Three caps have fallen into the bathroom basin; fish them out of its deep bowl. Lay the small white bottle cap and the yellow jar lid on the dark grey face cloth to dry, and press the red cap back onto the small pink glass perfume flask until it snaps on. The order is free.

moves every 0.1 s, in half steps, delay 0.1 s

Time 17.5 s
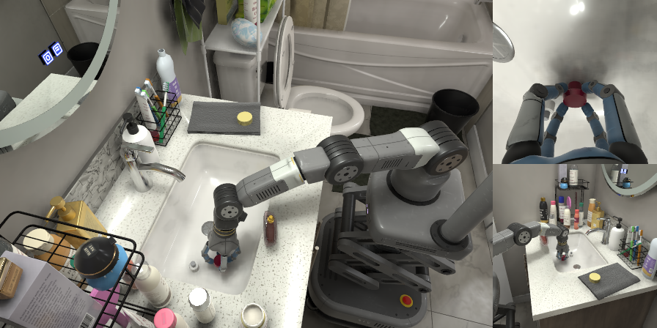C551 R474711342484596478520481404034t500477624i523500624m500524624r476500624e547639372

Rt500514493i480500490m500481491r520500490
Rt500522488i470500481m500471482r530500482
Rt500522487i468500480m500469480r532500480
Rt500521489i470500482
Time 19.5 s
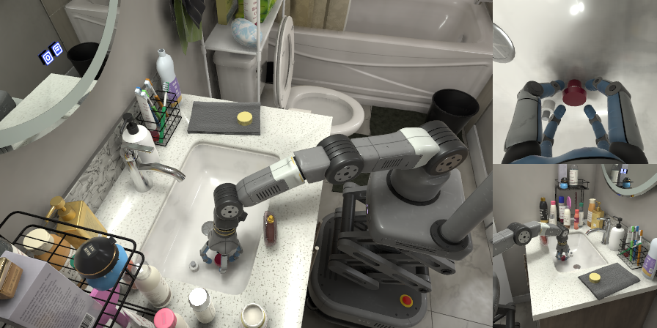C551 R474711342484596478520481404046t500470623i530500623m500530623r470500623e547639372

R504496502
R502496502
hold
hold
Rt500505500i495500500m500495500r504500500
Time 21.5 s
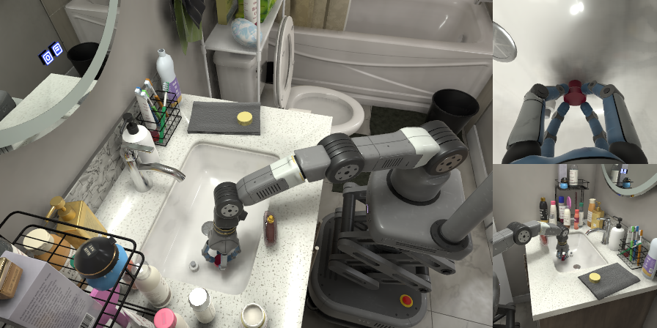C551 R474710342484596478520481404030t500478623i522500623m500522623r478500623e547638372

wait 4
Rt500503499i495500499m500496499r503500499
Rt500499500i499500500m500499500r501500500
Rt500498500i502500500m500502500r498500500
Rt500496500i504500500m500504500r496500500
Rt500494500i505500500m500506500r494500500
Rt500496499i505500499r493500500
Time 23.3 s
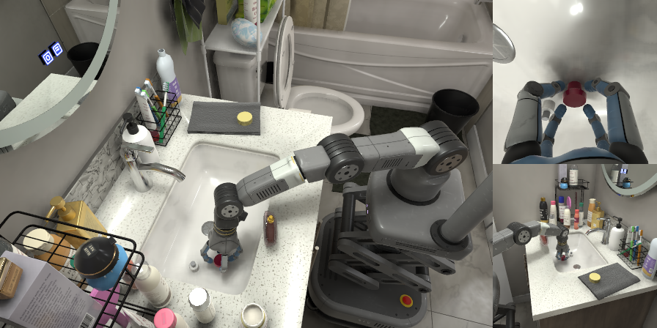C551 R474711342484596478520481404041t500473623i527500623m500527623r473500623e547638372

Rt500504500i496500500r504500500
Rt500504500i496500500m500496500r504500500
Rt500504500i496500500m500496500r504500500
Rt500499500i500500501m500501500r501500500
Rt500507497i488500495m500488495r512500495
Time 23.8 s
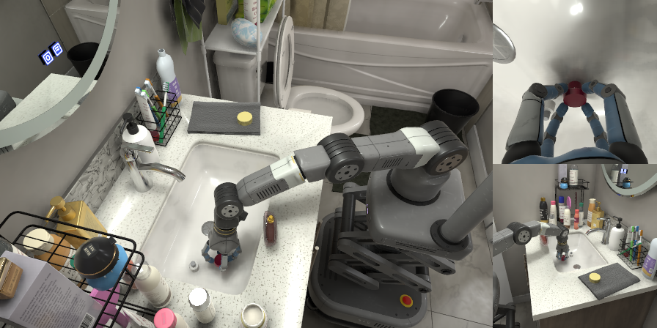C551 R474711342484596478520481404034t500477623i524500624m500524623r476500623e547638372

Rt500516492i477500488m500477488r524500488
Rt500522488i469500481m500470482r531500482
Rm500471483r529500482
Ri471500483m500472484
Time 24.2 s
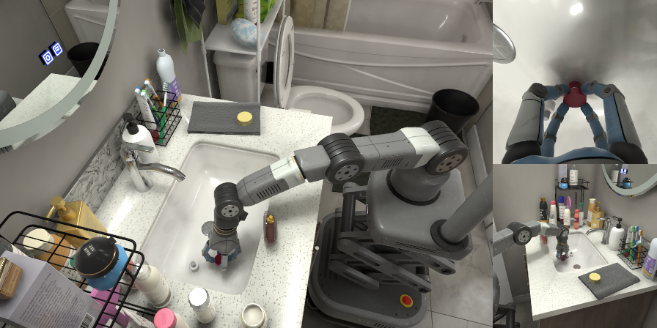C551 R474711342484596478520481404030t500479622i521500622m500522622r478500622e547638372

Rt500519490r529500483
hold
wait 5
R502474502
R504450502
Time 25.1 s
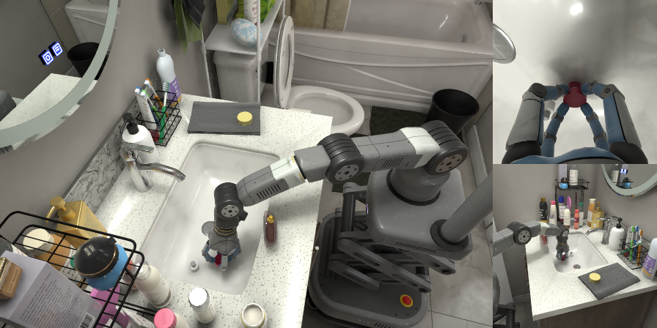C551 R474709342484596478520481404030t500479622i521500622m500522622r478500622e548637372

R504432504
R505422506500502500500
R507410511500504500500
R509402513500506500500
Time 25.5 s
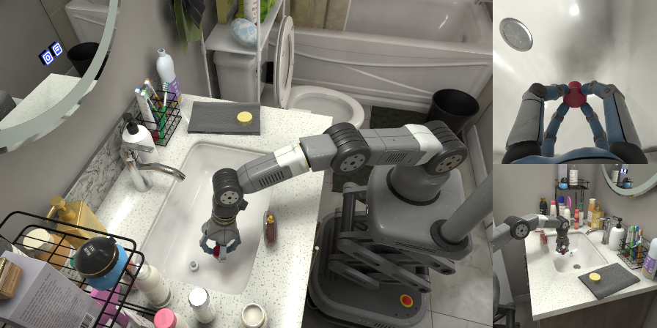C551 R475693344484596478518481404030t500479622i521500622m500522622r478500622e550628373

R511396515500506500500
R513396515500506500500
R517396513
R523398510500504500500
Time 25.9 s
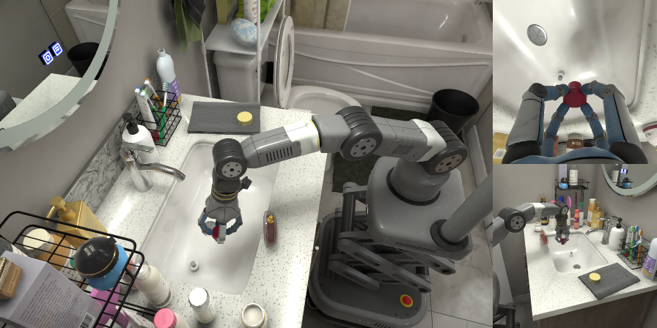C551 R477671347483596479515481403030t500479622i521500622m500522622r478500622e554619375

R531400509
R538400507500502498500
R544402506
R548408502
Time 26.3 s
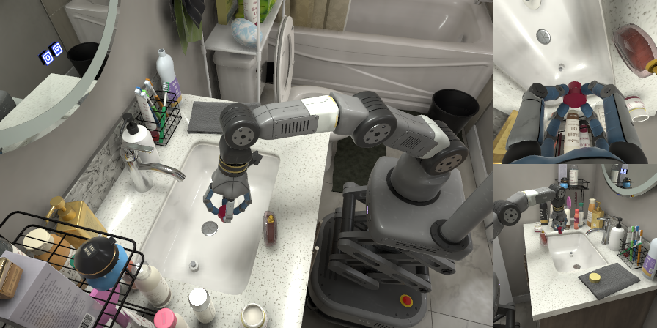C551 R484649348483596479512481403030t500479622i521500622m500522622r478500622e559610376

R560418497502500500500
R573432492504502498500
R579456488504504496500
R573480486504504494500
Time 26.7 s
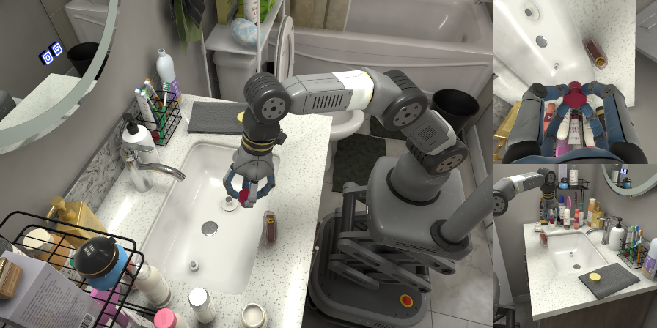C551 R499635346483597481511483402030t500479622i521500622m500522622r478500622e572597377

R557492487
R541498491502502496500
R522500496
hold
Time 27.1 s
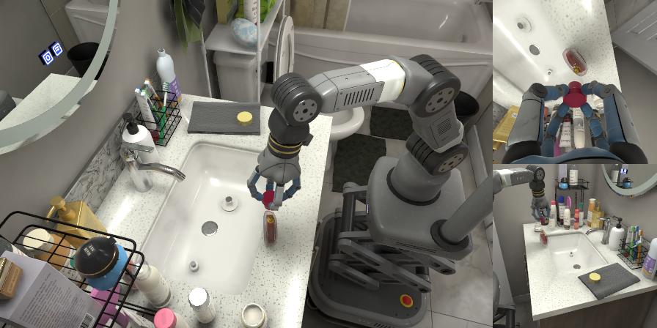C551 R508635344485598484509485402030t500479622i521500622m500522622r478500622e579592377

hold
hold
R504518498
R506538495
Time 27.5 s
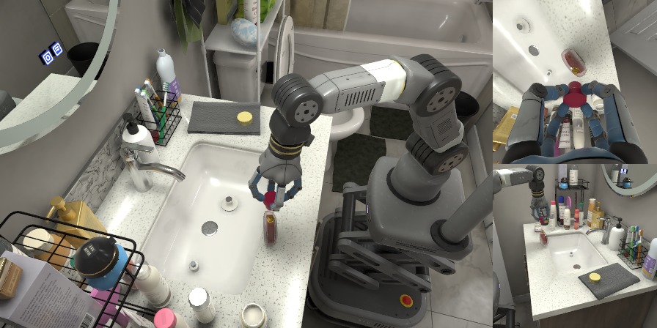C551 R508637343486598484509485402030t500479622i521500622m500522622r478500622e580592377

R504540494
R504532498
R504526500i471500482
R504520500
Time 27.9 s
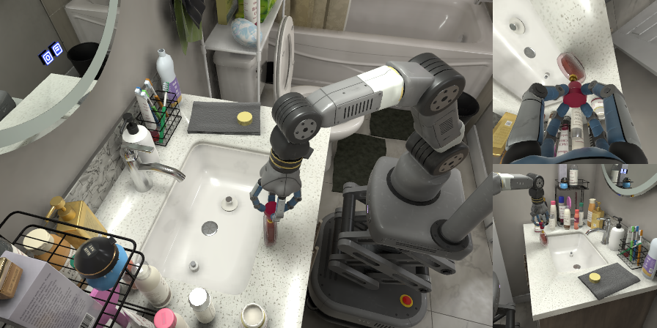C551 R508645342486598484509485402030t500479622i521500622m500522622r478500622e580591377

R502510502
R502502502
hold
hold
R500498504
